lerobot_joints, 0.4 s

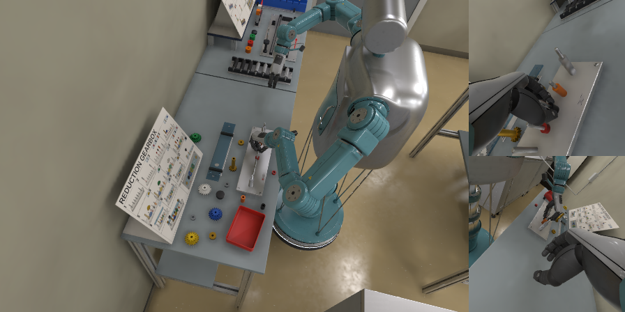R joints 57 69 -71 121 92 -52 -37, 351 -210 138, 0 0 -100, 18 98 0, 34, tips 15 22 124, 21 72 126, 4 71 125. L joints 41 47 -80 124 15 -60 56, 356 111 37, 0 -2 -100, -87 50 -1, 9, tips 15 -32 125, 22 -59 125, 4 -54 125. Torso joints 408. Base. Camera 329 953 1180, 9 -56 -82, -97 -23 5
{"right_j1.pos": 56.5, "right_j2.pos": 69.1, "right_j3.pos": -71.0, "right_j4.pos": 121.4, "right_j5.pos": 92.2, "right_j6.pos": -51.6, "right_j7.pos": -37.2, "right_grip.pos": 36, "right_thumb_x.pos": 15.2, "right_thumb_y.pos": 21.8, "right_thumb_z.pos": 124.4, "right_index_x.pos": 20.8, "right_index_y.pos": 71.6, "right_index_z.pos": 125.7, "right_middle_x.pos": 3.5, "right_middle_y.pos": 70.8, "right_middle_z.pos": 124.9, "left_j1.pos": 41.5, "left_j2.pos": 47.2, "left_j3.pos": -80.1, "left_j4.pos": 124.2, "left_j5.pos": 15.3, "left_j6.pos": -60.0, "left_j7.pos": 55.7, "left_grip.pos": 10, "left_thumb_x.pos": 14.9, "left_thumb_y.pos": -32.2, "left_thumb_z.pos": 124.5, "left_index_x.pos": 21.7, "left_index_y.pos": -58.8, "left_index_z.pos": 125.4, "left_middle_x.pos": 4.3, "left_middle_y.pos": -54.3, "left_middle_z.pos": 125.2, "t1.pos": 408.4, "forward.pos": 0.0, "left.pos": 0.0, "turn_left.pos": 0.0}

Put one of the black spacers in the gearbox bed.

{"right_j1.pos": 56.5, "right_j2.pos": 69.1, "right_j3.pos": -71.0, "right_j4.pos": 121.4, "right_j5.pos": 92.2, "right_j6.pos": -51.6, "right_j7.pos": -37.2, "right_grip.pos": 36, "right_thumb_x.pos": 15.2, "right_thumb_y.pos": 22.0, "right_thumb_z.pos": 124.4, "right_index_x.pos": 20.8, "right_index_y.pos": 71.8, "right_index_z.pos": 125.7, "right_middle_x.pos": 3.5, "right_middle_y.pos": 70.8, "right_middle_z.pos": 124.9, "left_j1.pos": 41.9, "left_j2.pos": 47.1, "left_j3.pos": -80.3, "left_j4.pos": 124.2, "left_j5.pos": 15.7, "left_j6.pos": -60.4, "left_j7.pos": 55.0, "left_grip.pos": 13, "left_thumb_x.pos": 14.8, "left_thumb_y.pos": -30.0, "left_thumb_z.pos": 124.8, "left_index_x.pos": 21.5, "left_index_y.pos": -60.1, "left_index_z.pos": 125.6, "left_middle_x.pos": 4.3, "left_middle_y.pos": -56.9, "left_middle_z.pos": 125.3, "t1.pos": 408.4, "forward.pos": 0.0, "left.pos": 0.0, "turn_left.pos": 0.0}
